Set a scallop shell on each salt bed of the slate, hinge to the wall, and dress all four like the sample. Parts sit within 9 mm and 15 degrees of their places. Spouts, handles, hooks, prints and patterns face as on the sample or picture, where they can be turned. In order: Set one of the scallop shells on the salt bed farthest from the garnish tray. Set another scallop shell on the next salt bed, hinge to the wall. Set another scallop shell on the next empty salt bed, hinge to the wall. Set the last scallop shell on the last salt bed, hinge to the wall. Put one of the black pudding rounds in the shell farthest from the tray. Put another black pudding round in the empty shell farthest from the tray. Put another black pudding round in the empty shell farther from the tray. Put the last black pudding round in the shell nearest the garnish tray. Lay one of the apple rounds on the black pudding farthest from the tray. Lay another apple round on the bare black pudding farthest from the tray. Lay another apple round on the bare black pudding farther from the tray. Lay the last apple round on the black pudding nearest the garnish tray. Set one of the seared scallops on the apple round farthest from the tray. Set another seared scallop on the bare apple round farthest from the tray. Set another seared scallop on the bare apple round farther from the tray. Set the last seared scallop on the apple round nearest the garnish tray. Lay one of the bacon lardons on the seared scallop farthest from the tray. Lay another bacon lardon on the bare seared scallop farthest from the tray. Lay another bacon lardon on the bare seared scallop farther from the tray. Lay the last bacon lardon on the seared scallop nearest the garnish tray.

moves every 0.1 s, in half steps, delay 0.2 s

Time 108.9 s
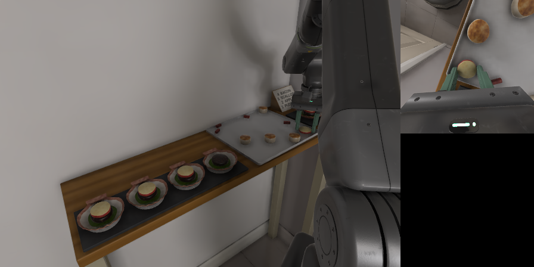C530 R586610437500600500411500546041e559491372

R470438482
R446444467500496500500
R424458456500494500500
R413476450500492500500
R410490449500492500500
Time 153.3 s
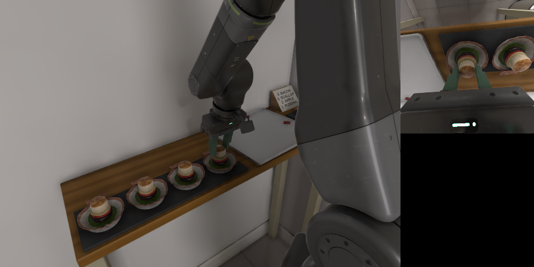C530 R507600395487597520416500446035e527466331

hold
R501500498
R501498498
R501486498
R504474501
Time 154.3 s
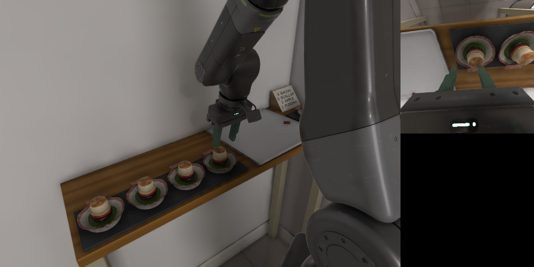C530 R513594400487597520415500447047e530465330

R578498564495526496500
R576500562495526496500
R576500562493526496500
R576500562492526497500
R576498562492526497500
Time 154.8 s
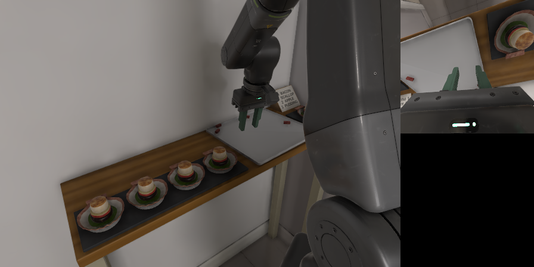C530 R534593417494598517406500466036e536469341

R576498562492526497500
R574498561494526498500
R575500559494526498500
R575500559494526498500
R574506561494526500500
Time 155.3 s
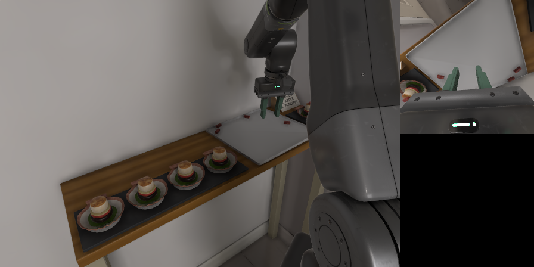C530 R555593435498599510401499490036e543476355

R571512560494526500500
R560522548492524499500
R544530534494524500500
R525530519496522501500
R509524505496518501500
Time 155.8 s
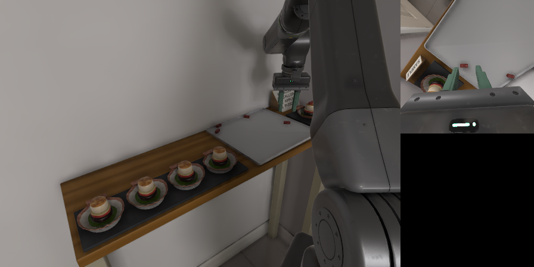C530 R573597450500600503401500514036e552489371

R503512499498510499500
R501502498
hold
hold
R498516499
R498532499
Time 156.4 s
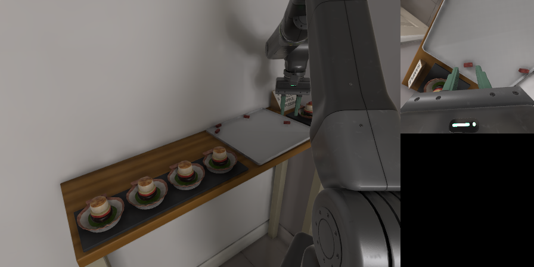C530 R576601452500600500403500525036e553494376

R498538499
R498532499
R499522497500502500500
R501512498
R501504498
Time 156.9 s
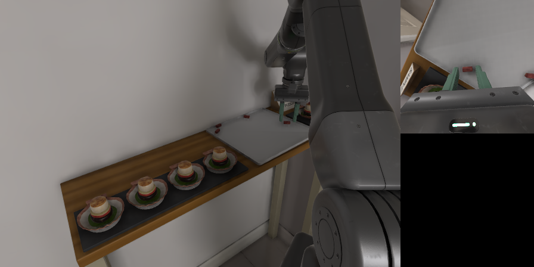C530 R575609453500600500403500525036e554497379

hold
hold
R501496498500500500486
hold
hold
hold
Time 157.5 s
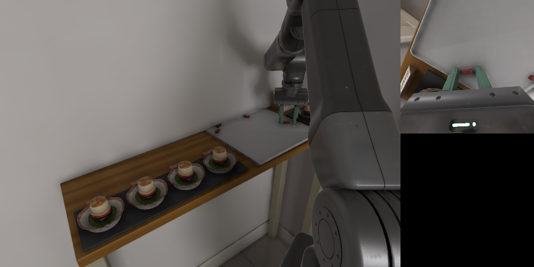C530 R575611453500600500403500526036e554499380

hold
R499500497
R499498497
R499486497
R499472497
R497450495
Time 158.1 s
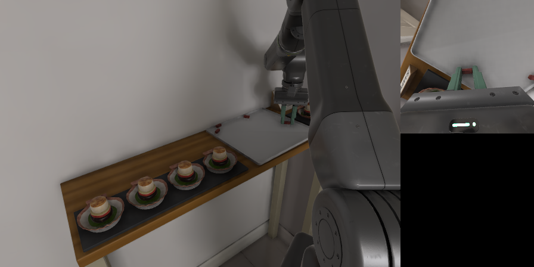C530 R575611453500600500403500526023e554498380

R492434491500498500500
R475420479500496500500
R457418464500492500500
R436436451500488500500
R423460440500486500500
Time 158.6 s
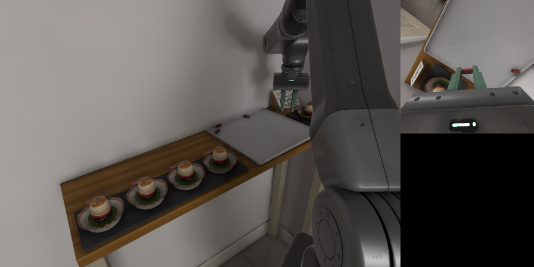C530 R573597451500600500403500524023e552491373

R417480434500486500500
R415492431500486500500
R413498433499486502500
R413500433499486502500
R413500433500486500500
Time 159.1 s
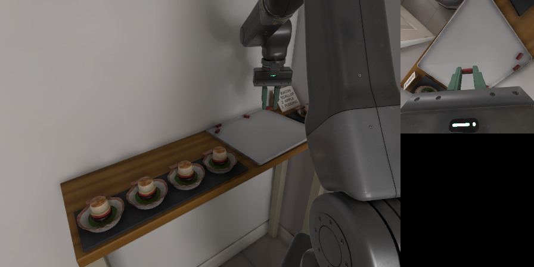C530 R550587433501600500401501511023e542478357

R414498431500486500500
R415498431499486502500
R415498433499486502500
R415498433500486500500
R413498433500486500500
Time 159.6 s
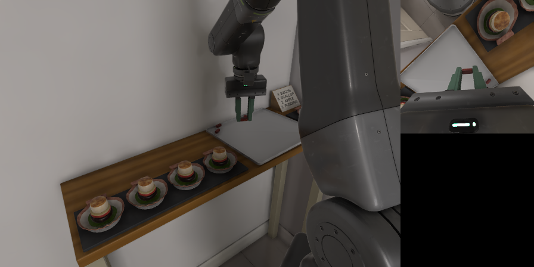C530 R528587417500600500400500498023e533471344

R414498431499486502500
R415500431499486502500
R415498433500486500500
R415498433498486499500
R415498433497486501500
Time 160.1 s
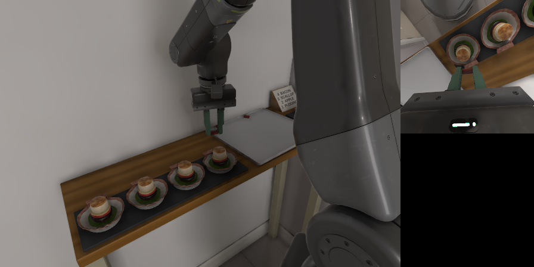C530 R502587397500600501401500484023e526467332

R415500433499486502500
R413500433499486502500
R413498433499486502500
R415498433500486500500
R415498433500486500500
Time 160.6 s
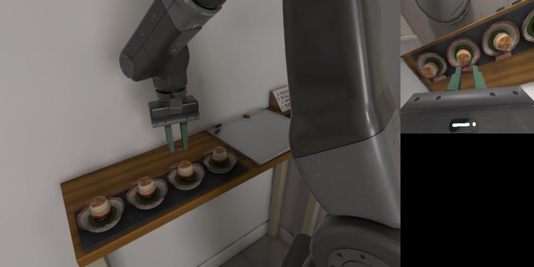C530 R478587379500600500404500471023e518466323

R415498433499486502500
R417500434499486502500
R415500433499486502500
R416502436499486502500
R426504444499486502500
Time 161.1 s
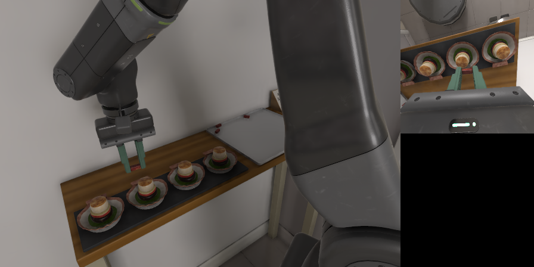C530 R455587361501600501409501458023e510467316

R442508453498486499500
R462510468498488499500
R479512482499490502500
R492506493
hold
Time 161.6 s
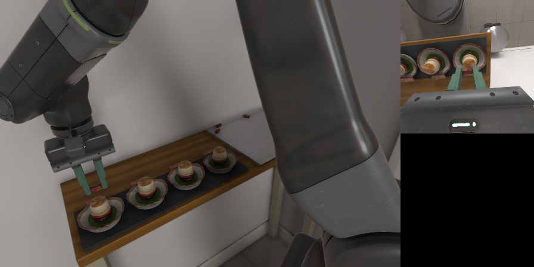C530 R438589348501600500415501447023e500471312

hold
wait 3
R504498501
hold
hold
hold
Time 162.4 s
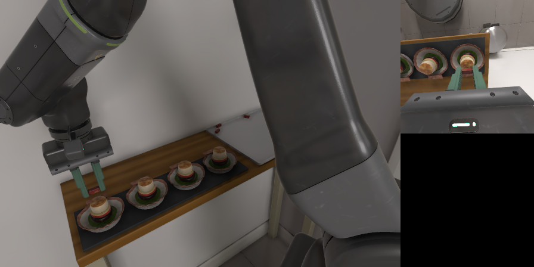C530 R438590348500600500416500446023e499471312

R503512497
R506526496
R504530495500498500500
R503524497
R503514499
R503508499500500500511
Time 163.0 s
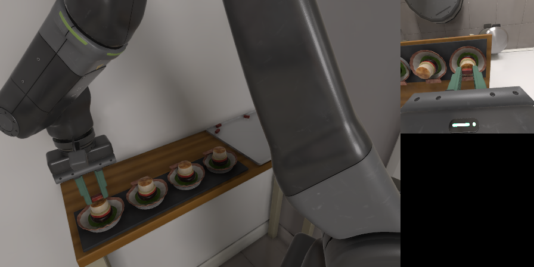C530 R438595347500600500416500445023e497473312

hold
hold
hold
hold
hold
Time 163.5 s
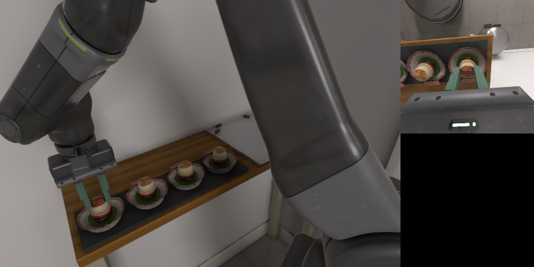C530 R438597347500600500416500445034e495474312

hold
R502486501
R505474504
R520472522
R536476544500500500503
R552482566500498500500
R562490580502494501500
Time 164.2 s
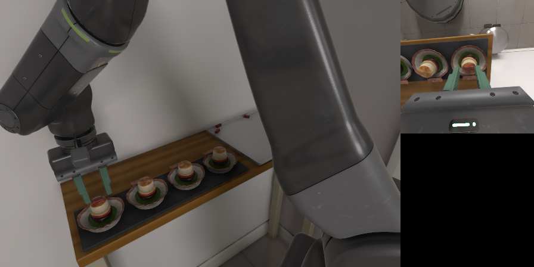C530 R440593349500600500416500445034e498472313

R566496586502492501500
R566498586502490501500
R566500587502488501500
R566500587502488501500
R564498585502490501500
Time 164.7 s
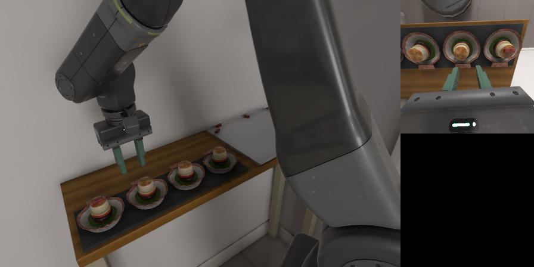C530 R456590371499600501419500441037e506470321

R564498585502490501500
R564498585504490501500
R566500586504490501500
R564498585502488501500
R564498585502488501500
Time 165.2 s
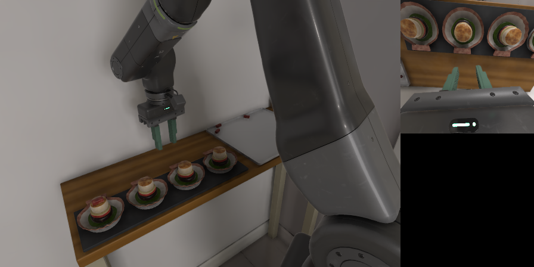C530 R473590395498600502426500433037e511472333

R564498585502490501500
R566498586502490501500
R564500585504488501500
R565500583504488501500
R563508582502490501500
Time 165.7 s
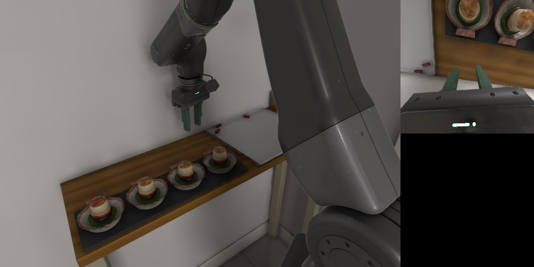C530 R491590419496600502434499425037e517476347

R560518579502490501500
R549532563502490501500
R536538544502490501500
R520536523502490501500
R508528509502492501500
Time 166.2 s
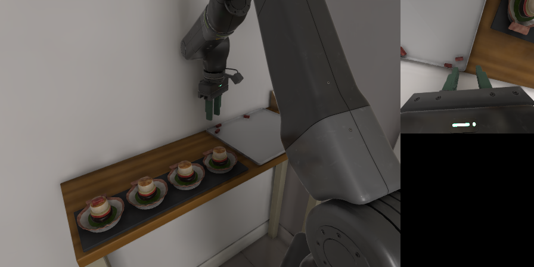C530 R507595441495600503442499419037e522485362

R501514498
hold
hold
R501498498
hold
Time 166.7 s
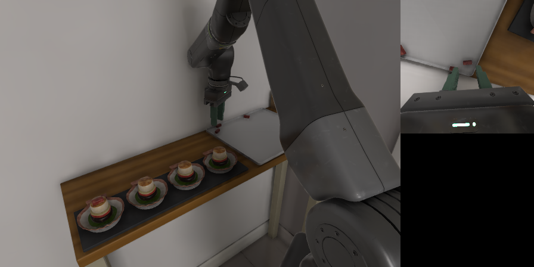C530 R509601444494600503447500415037e522489367

hold
R499498496
R497498495
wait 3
R501512498
R501526498
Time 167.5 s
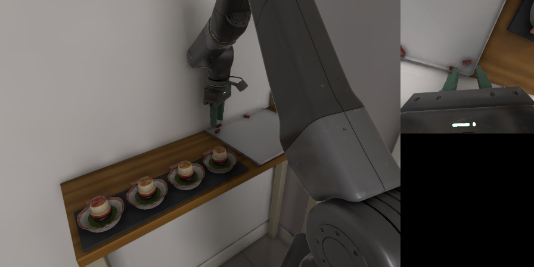C530 R509601444494600503447500415037e522489367

R501532498
R501528498
R501518496
R501510496
hold
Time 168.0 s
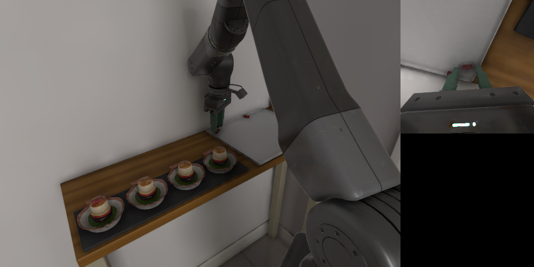C530 R509608444494600503447500415037e521492369

hold
R499498497502500501486
hold
hold
hold
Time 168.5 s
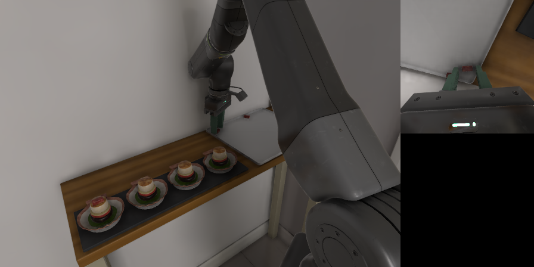C530 R509609444494600504447500415037e521492370

hold
hold
R501486498
R501470498
R499448496
R495432490
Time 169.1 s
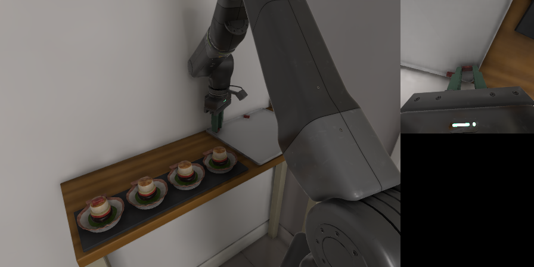C530 R509607444494600504447500415023e521492369

R486422472500504500500
R475422456500508500500
R462438437500510500500
R455458421498510499500
R450478416498512499500
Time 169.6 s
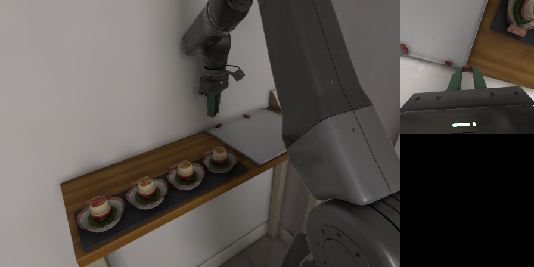C530 R505589437494600505443500418023e523482359

R449490413500512500500
R450498411500512500500
R448498411500512500500
R448498411500512500500
R450498411499512502500
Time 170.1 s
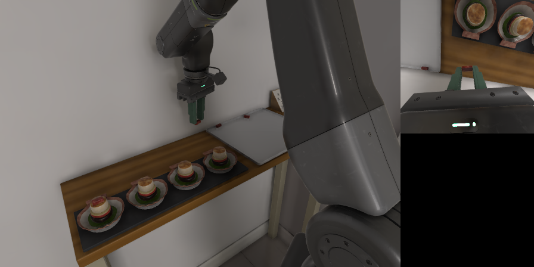C530 R492585417495600505435500424023e520473342

R450498411499512502500
R450498411500512500500
R447498413500512500500
R449500413497512501500
R449500413497512501500
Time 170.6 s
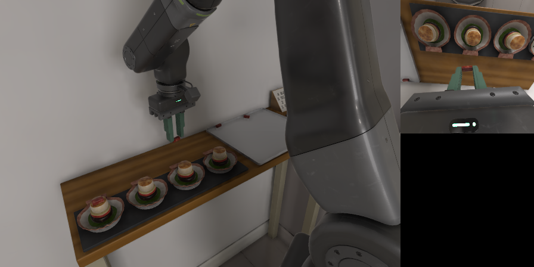C530 R477585390496600506426501433023e517468328

R450502416500512500500
R456504424500512500500
R466508438499512502500
R478510459499510502500
R487512477500508500500
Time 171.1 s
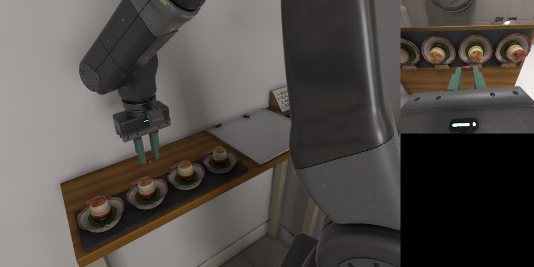C530 R463586368496600506419501442023e515466317

R495508490
hold
hold
hold
hold
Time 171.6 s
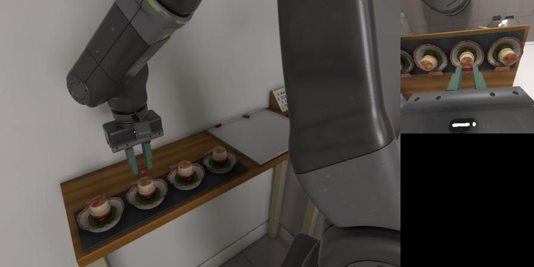C530 R461588364497600506416501446023e513466315

hold
R502500501
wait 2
R502498501
hold
R503500499
R503512497
R503524497
R501528496
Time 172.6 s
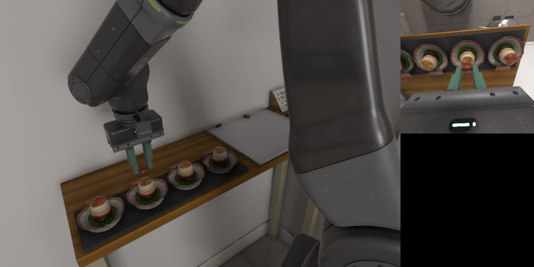C530 R461588364497600506416501446023e513466315

R503524497
R503516497
R503508499499500502511
R501504498
hold
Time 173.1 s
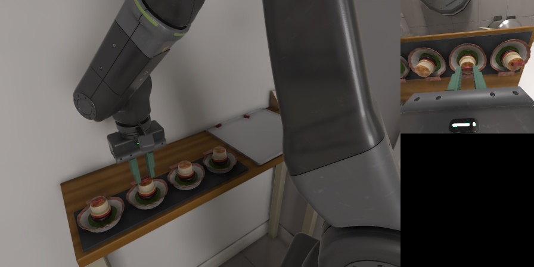C530 R461595364497600506416501446023e509468317

hold
hold
hold
R502496501
R502486501
R505476504
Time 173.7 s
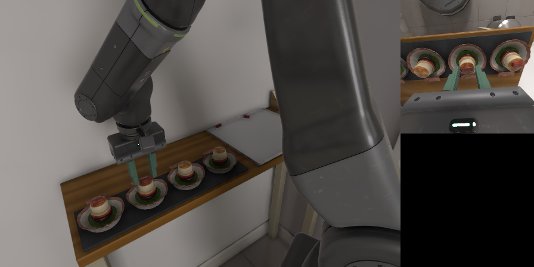C530 R461595363496600506416500446034e509468317

R518476521
R538484544500500500482
R553492568500498500500
R564496580502496501500
R568498586504492501500
